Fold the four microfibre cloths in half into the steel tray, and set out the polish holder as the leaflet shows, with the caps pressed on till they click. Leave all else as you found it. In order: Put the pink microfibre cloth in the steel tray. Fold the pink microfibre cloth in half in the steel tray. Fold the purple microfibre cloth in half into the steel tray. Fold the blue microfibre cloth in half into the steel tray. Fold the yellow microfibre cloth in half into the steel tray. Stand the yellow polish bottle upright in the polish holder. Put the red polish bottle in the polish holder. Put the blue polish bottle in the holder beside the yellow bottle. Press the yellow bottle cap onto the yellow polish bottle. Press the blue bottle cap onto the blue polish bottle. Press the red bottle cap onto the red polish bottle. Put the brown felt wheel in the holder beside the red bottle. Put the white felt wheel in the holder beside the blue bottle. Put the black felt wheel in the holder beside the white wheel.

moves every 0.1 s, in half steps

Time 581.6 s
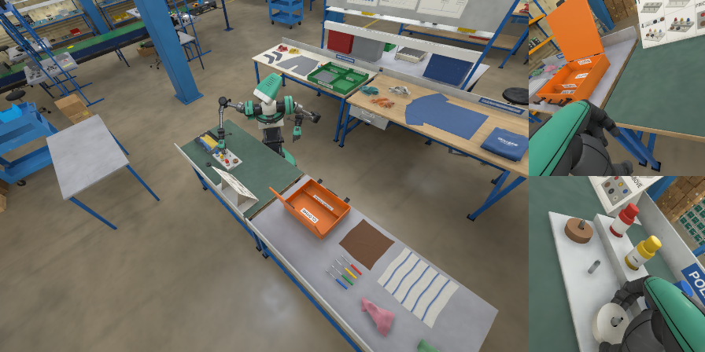C550 R351906678500600500489500401049t515514624i524579625m506578625r490543556l478542551e357822778 L534866659481598494514509599023t515479624i515427625m506457574r490460566l479461560e597867738

hold
R500500500
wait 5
R499500501t500507500i500497500m500496500
Rt500501500i500499500m500499500
Rt500499500i500501500m500501500
Rt500499500i500502500m500502500
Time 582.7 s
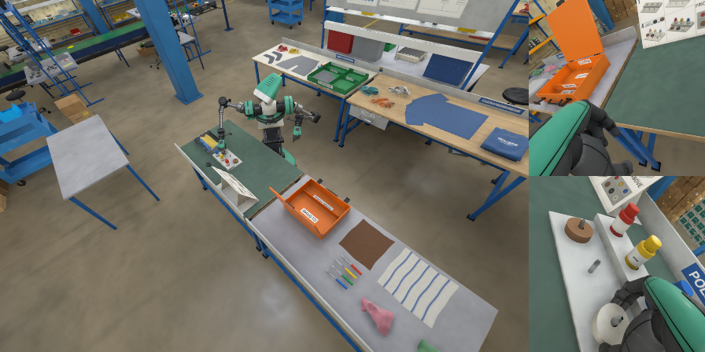C550 R351906678500600500489500401053t515512624i524580625m506579625r490543556l478542551e357822778 L534866659481598494514509599023t515479624i515427625m506457574r490460566l479461560e597867738

Rt500498500i500503500m500502500
Rt500498500i500503500m500503500
Rt500493500i500507500m500508500r500498502l500499502
Rt500492500i500508500m500509500r500499504l501497503
Rt500494500r500497505l500498505
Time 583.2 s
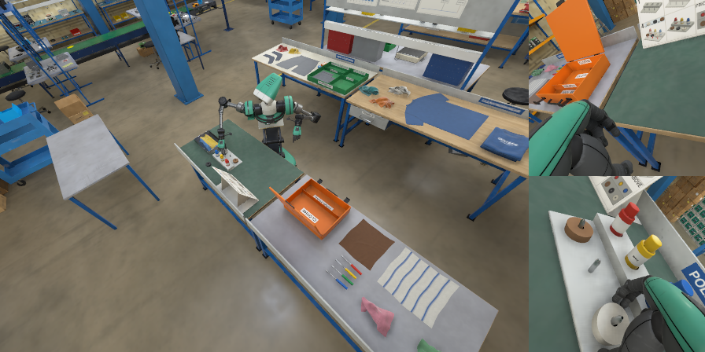C550 R351906678500600500489500401068t515505624i524588626m506588626r490541559l479539553e357822778 L534866659481598494514509599023t515479624i515427625m506457574r490460566l479461560e597867738

Rr500499506l500499503
Rl500500502
Rr500501503l501500502
R500496500r500500502
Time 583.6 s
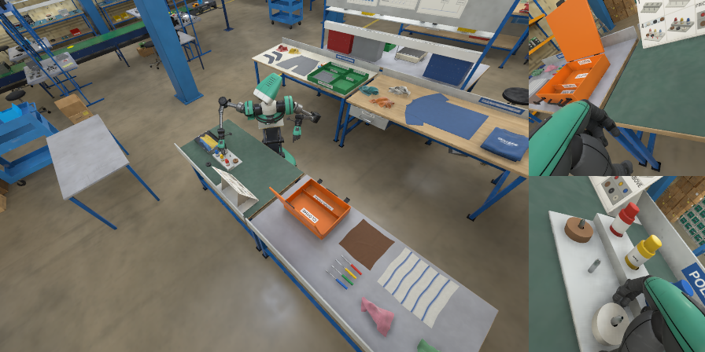C550 R351906678500600500489500401071t515504624i524590625m506590625r490541564l479539557e357822778 L534866659481598494514509599023t515479624i515427625m506457574r490460566l479461560e597867738

R500490500r500500502l500500502
R501484501l500500502
R501476501
R500468500
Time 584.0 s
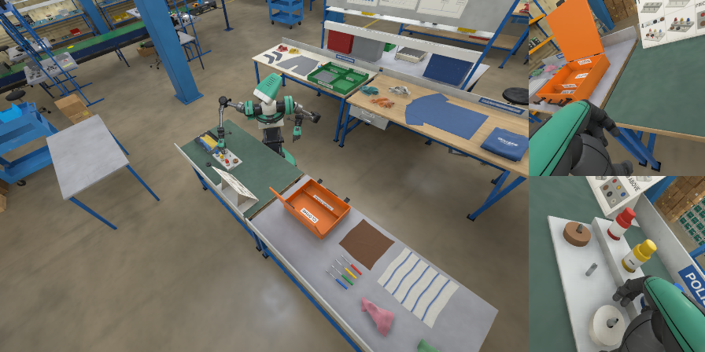C550 R351901678500600500489500401071t515504624i524590625m506590625r490540566l479539559e357821779 L534866659482598494514509599023t515479624i515427625m506457574r490460566l479461560e597867738

R501466501
R501466501
R501468501
R501474501
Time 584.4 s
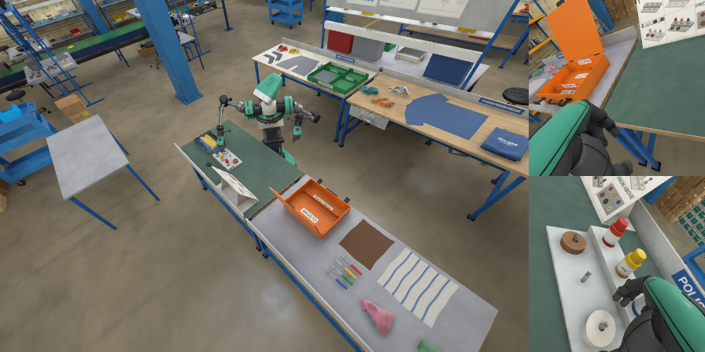C550 R351895678500600500489500401071t515504624i524590625m506590625r490540566l479539559e359820782 L534866659481598494514509599023t515479624i515427625m506457574r490460566l479461560e597867738

R501486501
hold
hold
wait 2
R500494500t500498500i499502500m500502500
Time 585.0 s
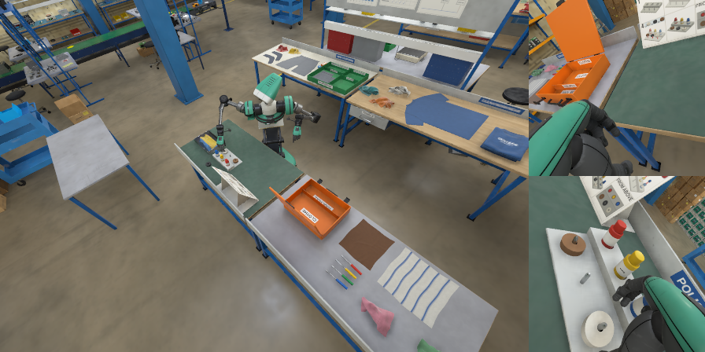C550 R351894678500600500489500401071t515504624i524590625m506590625r490540566l479539559e359819782 L534866659481598494514509599023t515479624i515427625m506457574r490460566l479461560e597867738

R500486500500502500500
R500474500500504500500
R500464500500506500500
R500460497500506500500
